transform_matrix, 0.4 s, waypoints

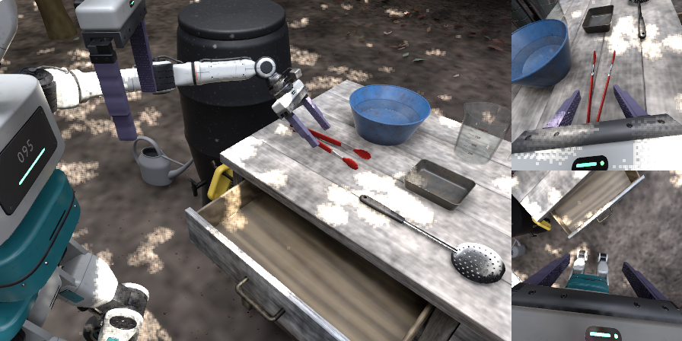R 372 -16 1252, 0 0 -100, 0 -100 0, 128. L 744 424 888, 65 -29 -70, -49 -87 -9, 81. Camera 558 -523 1552, -1 76 -65, 100 0 -1
right matrix: 1.000 0.000 0.000 0.372 0.000 -1.000 0.000 -0.016 0.000 0.000 -1.000 1.252; gripper: 0.128
left matrix: 0.586 -0.486 0.649 0.744 -0.396 -0.870 -0.293 0.424 0.707 -0.086 -0.702 0.888; gripper: 0.081

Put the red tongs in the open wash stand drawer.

left matrix: 0.588 -0.483 0.649 0.753 -0.395 -0.871 -0.291 0.420 0.706 -0.084 -0.703 0.876
